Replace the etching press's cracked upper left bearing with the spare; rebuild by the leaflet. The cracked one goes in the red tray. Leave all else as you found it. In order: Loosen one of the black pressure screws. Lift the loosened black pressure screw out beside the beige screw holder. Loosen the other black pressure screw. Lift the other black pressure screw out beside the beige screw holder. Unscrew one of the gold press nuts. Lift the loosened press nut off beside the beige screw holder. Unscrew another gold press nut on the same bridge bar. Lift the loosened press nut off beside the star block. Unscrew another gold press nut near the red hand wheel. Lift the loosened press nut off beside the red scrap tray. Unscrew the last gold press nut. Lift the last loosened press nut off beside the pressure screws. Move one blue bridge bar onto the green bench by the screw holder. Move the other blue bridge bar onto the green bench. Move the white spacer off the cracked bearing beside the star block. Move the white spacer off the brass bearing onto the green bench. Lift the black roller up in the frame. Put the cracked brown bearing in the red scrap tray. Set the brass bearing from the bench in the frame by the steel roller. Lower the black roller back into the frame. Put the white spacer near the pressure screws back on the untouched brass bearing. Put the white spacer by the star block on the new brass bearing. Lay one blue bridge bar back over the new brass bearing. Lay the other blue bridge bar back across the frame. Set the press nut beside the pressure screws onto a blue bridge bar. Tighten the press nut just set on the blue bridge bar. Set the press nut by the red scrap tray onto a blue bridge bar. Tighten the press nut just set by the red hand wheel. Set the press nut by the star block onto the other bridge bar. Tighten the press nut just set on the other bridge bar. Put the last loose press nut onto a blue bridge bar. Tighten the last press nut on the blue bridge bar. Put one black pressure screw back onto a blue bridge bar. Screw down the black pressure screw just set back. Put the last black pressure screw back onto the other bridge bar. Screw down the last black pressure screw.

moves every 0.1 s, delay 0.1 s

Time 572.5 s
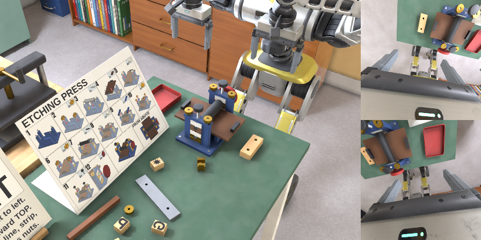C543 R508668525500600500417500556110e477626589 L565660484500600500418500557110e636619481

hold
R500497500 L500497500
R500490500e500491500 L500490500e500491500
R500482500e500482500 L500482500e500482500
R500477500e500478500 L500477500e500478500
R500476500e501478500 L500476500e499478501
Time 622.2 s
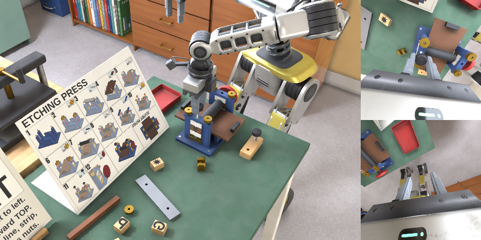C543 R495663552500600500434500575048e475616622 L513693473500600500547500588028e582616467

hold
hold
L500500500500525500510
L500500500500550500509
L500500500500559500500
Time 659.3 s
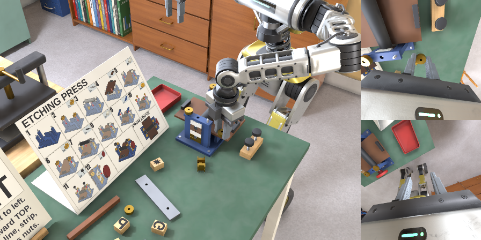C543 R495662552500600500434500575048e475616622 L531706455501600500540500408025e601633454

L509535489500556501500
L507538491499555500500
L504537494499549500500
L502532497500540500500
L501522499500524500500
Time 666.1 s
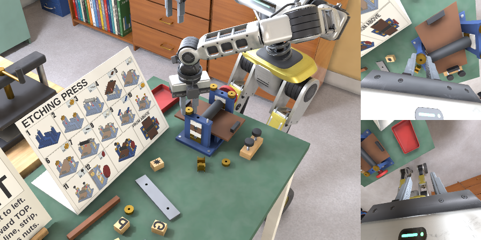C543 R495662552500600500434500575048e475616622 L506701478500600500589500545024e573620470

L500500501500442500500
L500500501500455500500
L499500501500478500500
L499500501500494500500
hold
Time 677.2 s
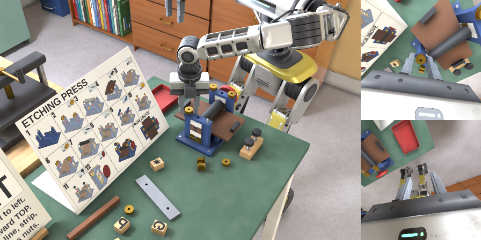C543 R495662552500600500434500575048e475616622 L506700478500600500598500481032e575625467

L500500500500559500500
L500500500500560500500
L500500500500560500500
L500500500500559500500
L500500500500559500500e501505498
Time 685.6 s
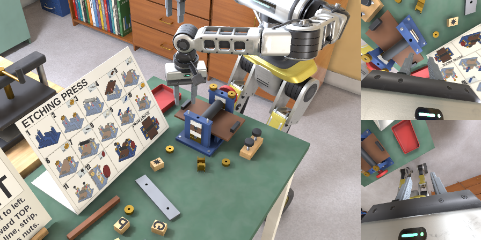C543 R495662553500600500434500575048e475616622 L508689484500600499401500515037e577629464

L526495533501552499500e512498494
L526499533501552499500e509501495
L524503531501552499500e507504495
L522506528500552500500e504506496
L519509524500552500500e501508497
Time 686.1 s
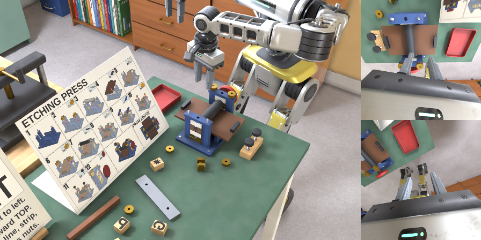C543 R495662552500600500434500575048e475616622 L520689499500600500450500586037e582630461

L516511520500553499500e500509497
L511513514500553499500e498511498
L506514509501549500500e498512498
L503516504501530500500
L502518501500511500500
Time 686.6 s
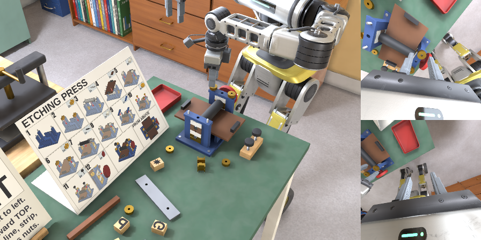C543 R495662552500600500434500575048e475616622 L526695507499600500539500592037e581635460

L500515500
L500509500
L500505500
hold
hold
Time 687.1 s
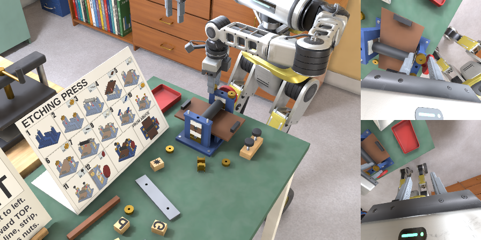C543 R495662552500600500434500575048e475616622 L527701507499600500543500590037e580638460

hold
L500499500500500500463
hold
hold
hold
L500500500500486499500
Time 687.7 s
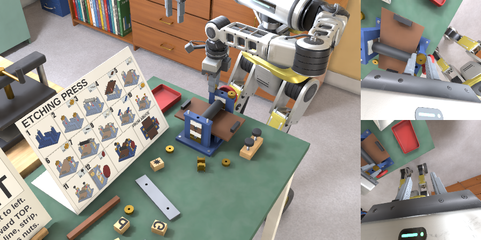C543 R495662552500600500434500575048e475616622 L527701507499600500543500590024e581638460

L500500500500463499500
L500500500500447500500
L499500500500442500500e499493502
L499500500500442500500
L499500500500442500500
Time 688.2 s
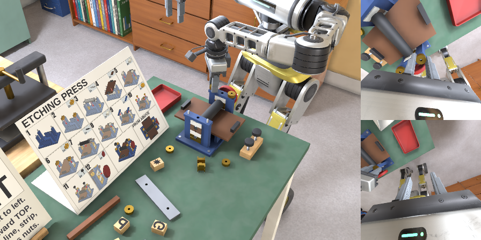C543 R495662552500600500434500575048e475616622 L527701507500600500465500594024e580635460

L500500500500442500500
L500500500500441500500e500492502
L500500500500441500500
L500500500500442500500
L500500500500442500500e501491502
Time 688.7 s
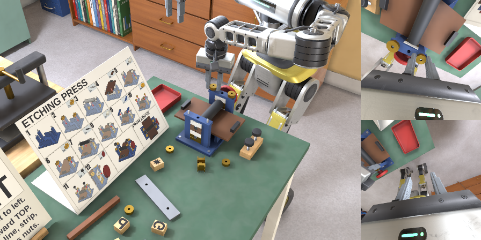C543 R495662552500600500434500575048e475616622 L527701508500600500401500512024e580632461

L500500500500441500500
L500500500500441500500
L500500500500442500500
L500500500500442500500
L500500500500441500500e500489504
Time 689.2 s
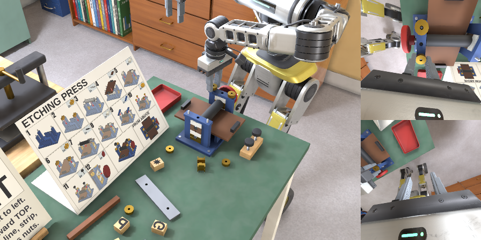C543 R495662552500600500434500575048e475616622 L526701507500600500444500417024e580628462

L500500500500441500500
L500500500500442500500
L500500500500442500500
L500500500500442500500e500488505
L500500501500442500500
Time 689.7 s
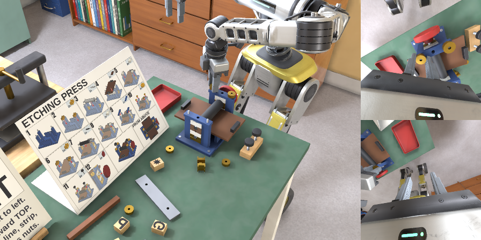C543 R495662552500600500434500575048e475616622 L526701507500600500548500412024e580622465

L500500501500441500500
L500500501500441500500
L500500501500442500500
L500500501500442500500e498486509
L500500501500441500500
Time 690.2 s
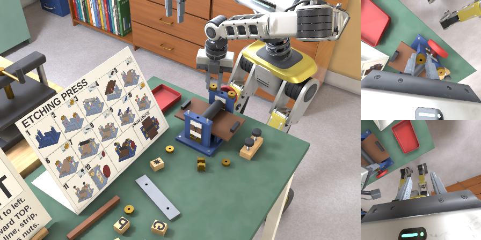C543 R495662552500600500434500575048e475616622 L527701507500600500599500514024e579616468

L500500501500455500500
L500500501500478500500
hold
hold
L500500501500525500510
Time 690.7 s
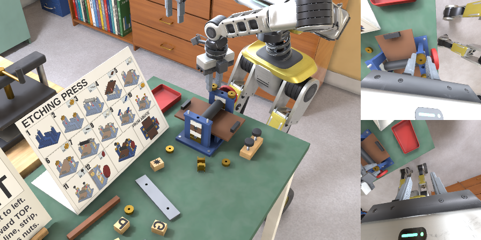C543 R495662552500600500434500575048e475616622 L527701507500600499585500553024e579613470

L500500501500550500508
L500500500500560500500
L500500500500560500500
L499500500500560500500e501510494
L499500500500560500500
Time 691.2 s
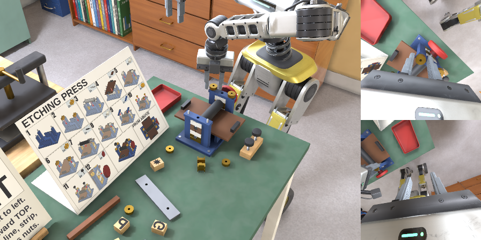C543 R495662552500600500434500575048e475616622 L527700508500600500594500465032e580620466

L500500500500560500500
L500500499500559500500
L500500499500559500500
L500500500500560500500e500508497
L500500500500560500500
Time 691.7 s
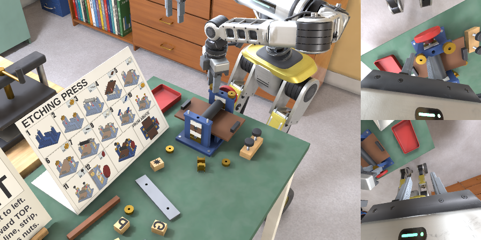C543 R495662552500600500434500575048e475616622 L526701507500600500497500400032e580626463

L500500500500559500500
L500500500500559500500
L500500500500560500500e500506498
L500500500500560500500
L500500500500559500500
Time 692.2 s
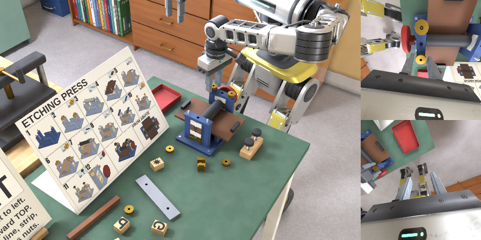C543 R495662552500600500434500575048e475616622 L526700507500600500414500449032e580630462

L500500500500559500500
L500500500500560500500e500506498
L500500500500560500500
L500501500500559500500
L500501500500559500500
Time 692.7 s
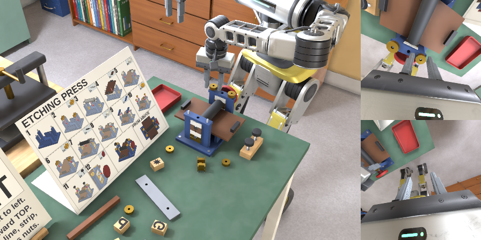C543 R495662552500600500434500575048e475616622 L526700508500600500423500564032e580635460

L500500500500551500468e499504500
L500499500500510500500
L500500500500466500500
L500500500500445500500e500492502
L500500500500441500500
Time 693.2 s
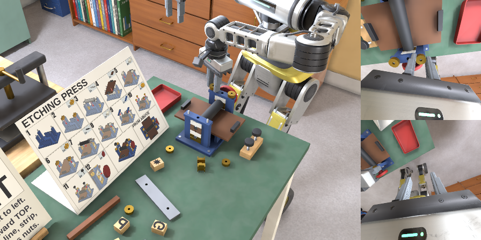C543 R495662552500600500434500575048e475616622 L527701507500600500420500560024e580634460

L500500500500441500500
L500500500500441500500
L500500500500440500500e499492503
L500500500500440500500
L500500500500441500500
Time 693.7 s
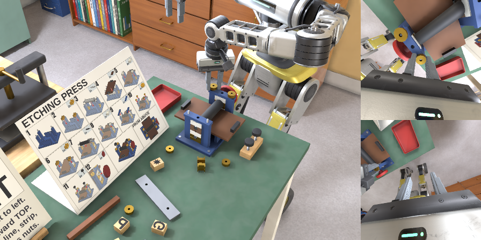C543 R495662552500600500434500575048e475616622 L527701507500600500411500455024e580631461

L500499500500441500500e500490503
L500500500500441500500
L500500500500441500500
L500500500500441500500e500490504
L500500500500441500500
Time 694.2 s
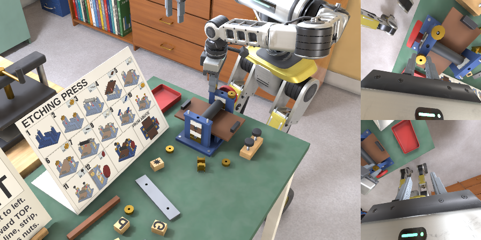C543 R495662552500600500434500575048e475616622 L527700507500600500489500401024e580626463

L500500500500440500500
L500500500500440500500
L500500500500441500500e500487506
L500500500500441500500
L500500500500441500500
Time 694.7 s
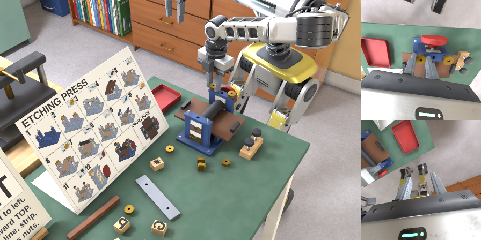C543 R495662552500600500434500575048e475616622 L527700507500600500585500447024e580620466

L500500500500441500500
L500500500500441500500
L500500500500445500500
L500500500500465500500e499489507
hold
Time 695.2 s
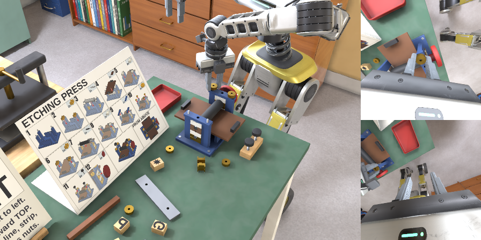C543 R495662552500600500434500575048e475616622 L527700507500600500589500546024e579614470

L500500500500498500500
hold
L500500500500504500510
L500500500500525500508
L500500500500547500500
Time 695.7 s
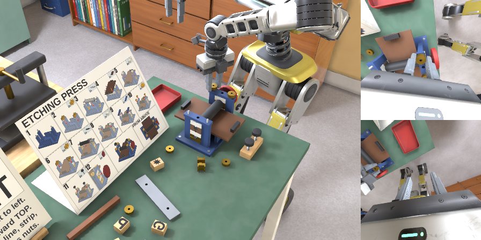C543 R495662553500600500434500575048e475616622 L527700507500600500593500536032e579615469

L500500500500558500500
L500500500500560500500
L500500500500559500500
L500500500500559500500
L500500500500560501500e501508496
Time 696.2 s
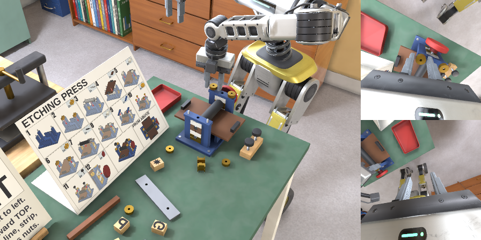C543 R495662552500600500434500575048e475616622 L527700508500600500582500442032e580622465

L500500500500560501500
L500500500500559500500
L500500500500559500500
L500500500500560500500
L500500500500560500500e499507498
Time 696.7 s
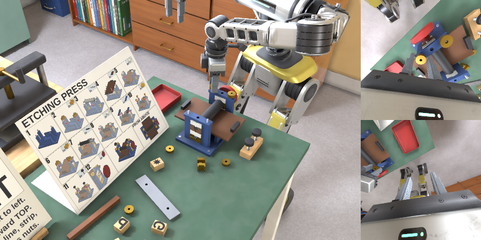C543 R495662552500600500434500575048e475616622 L527700508500600500483500401032e580628462

L499500500500559500500
L500500500500559500500
L500501500500560500500
L500500500500560500500
L500500500500559500500e500505499
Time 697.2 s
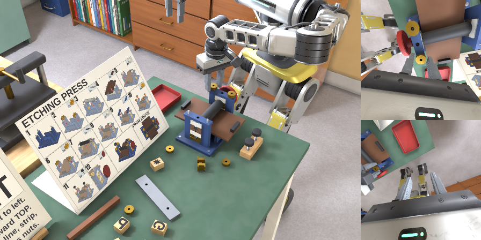C543 R495662552500600500434500575048e475616622 L526700508500600500401500483032e580632461

L500500500500559500500
L500500500500560500500
L500500500500560500500
L500500500500559500500e500503499
L500500500500551500468
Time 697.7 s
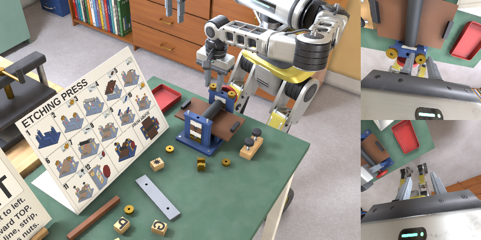C543 R495662552500600500434500575048e475616622 L527700507500600500442500581032e580635460

L500500500500510500500
L500500500500466500500
L500500500500444500500
L500500500500440500500e500492502
L500500500500440500500
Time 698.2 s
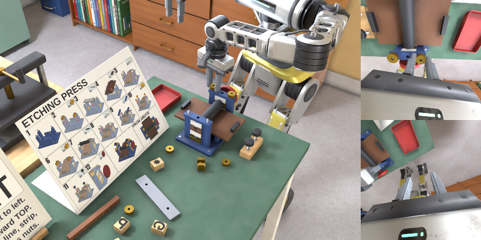C543 R495662552500600500434500575048e475616622 L527700507500600500415500553024e580634461

L500500500500441500500
L500500500500441500500
L500500500500440500500e500490503
L500500500500440500500
L500500500500440500500
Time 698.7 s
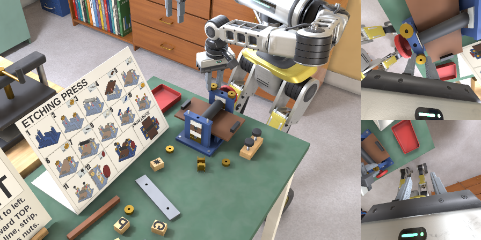C543 R495662552500600500434500575048e475616622 L527700507500600500415500447024e580630462

L500500500500440500500
L500500500500441500500e499490504
L500500500500441500500
L500500500500440500500
L500500500500440500500
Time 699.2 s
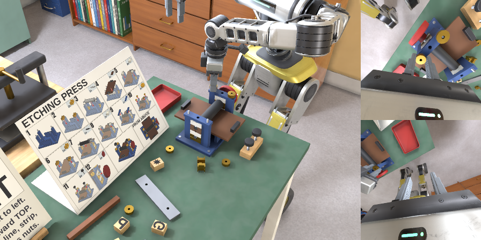C543 R495662552500600500434500575048e475616622 L527700507500600500510500401024e580625463

L500500500500440500500e499488506
L500500500500440500500
L500500500500441500500
L500500500500441500500
L500500500500440500500e499487508
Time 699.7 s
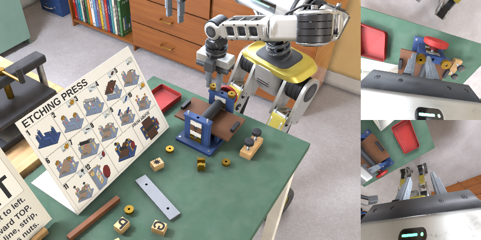C543 R495662552500600500434500575048e475616622 L527700507500600500594500466024e580619466

L500500500500440500500
L500500500500445500500
L500500500500465500500
hold
hold
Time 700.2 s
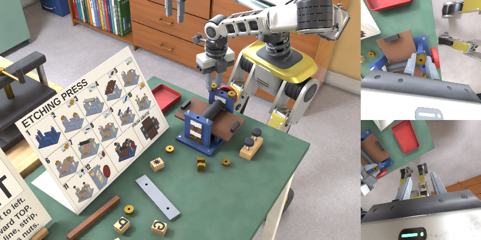C543 R495662552500600500434500575048e475616622 L527700507500600500587500550024e580614469

hold
L500500500500525500510
L500500500500550500508
L500501500500559500500
L500500500500559500500e501510494
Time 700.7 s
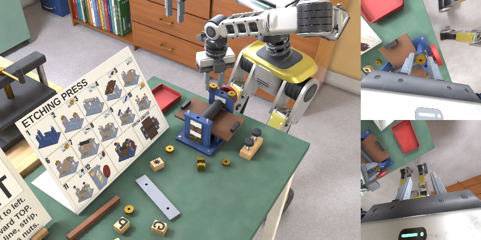C543 R495662552500600500434500575048e475616622 L527700507500600500600500505032e580619467

L500500500500559500500
L500500500500560500500
L500500500500560500500
L500500500500559500500e501509495
L500500500500559500500
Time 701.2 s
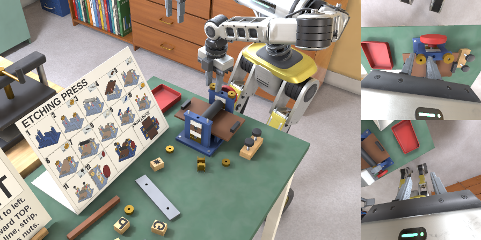C543 R495662552500600500434500575048e475616622 L527700508500600500538500408032e580624464

L500500500500560500500
L500501500501560500500e501508496
L500500500501559500500
L499500500500559500500
L500500500500560500500
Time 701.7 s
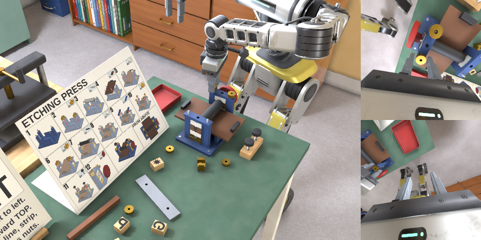C543 R495662552500600500434500575048e475616622 L527700507500600500434500425032e580629462

L500500500500560500500
L500500500500559500500e501504498
L500500500500559500500
L500500500500560500500
L500500500500560500500
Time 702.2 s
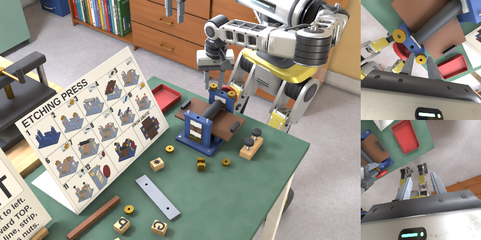C543 R495662553500600500434500575048e475616622 L527700507500600500404500528032e580633461

L500500500500559500500
L500500500500559500500e500504499
L500500500500551500467
L500500500500510500500
L500501500500466500500
